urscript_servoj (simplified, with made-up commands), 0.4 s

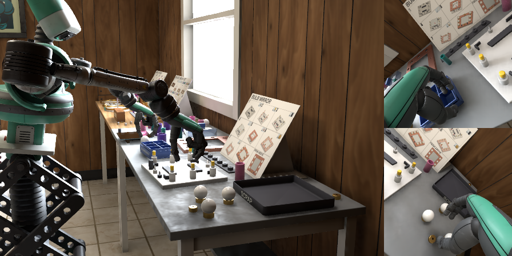R joints 44 102 -47 125 78 -41 25, 443 -362 916, 0 0 -100, 99 17 0, 43, tips 15 18 124, 24 76 126, 6 76 125, -10 40 66, -21 39 60. L joints 94 70 -101 139 40 -70 80, 423 175 877, 1 -1 -100, -100 0 -1, 31, tips 15 -24 124, 24 -69 126, 6 -69 125, -10 -41 65, -21 -39 59. Torso joints 226. Base. Camera 125 -1491 1222, 28 94 -19, 96 -28 -1
right: servoj([0.7767, 1.7865, -0.8157, 2.1827, 1.3564, -0.7199, 0.4342])
right: rq_move(140)
right: set_thumb([0.015, 0.018, 0.124])
right: set_index([0.024, 0.076, 0.126])
right: set_middle([0.006, 0.076, 0.125])
right: set_ring([-0.010, 0.040, 0.066])
right: set_little([-0.021, 0.039, 0.060])
left: servoj([1.6438, 1.2203, -1.7670, 2.4216, 0.7025, -1.2278, 1.3954])
left: rq_move(173)
left: set_thumb([0.015, -0.024, 0.124])
left: set_index([0.024, -0.069, 0.126])
left: set_middle([0.006, -0.069, 0.125])
left: set_ring([-0.010, -0.041, 0.065])
left: set_little([-0.021, -0.039, 0.059])
set_torso([0.226])
set_base([0.000, 0.000, 0.0000])

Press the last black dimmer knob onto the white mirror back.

right: servoj([0.7764, 1.7855, -0.8153, 2.1828, 1.3537, -0.7214, 0.4359])
right: set_thumb([0.015, 0.017, 0.125])
right: set_middle([0.006, 0.076, 0.126])
right: set_ring([-0.010, 0.040, 0.065])
left: servoj([1.6233, 1.4820, -1.7307, 2.3517, 0.7669, -1.1165, 1.2552])
left: rq_move(174)
left: set_little([-0.021, -0.039, 0.060])
set_base([0.000, 0.000, 0.0004])
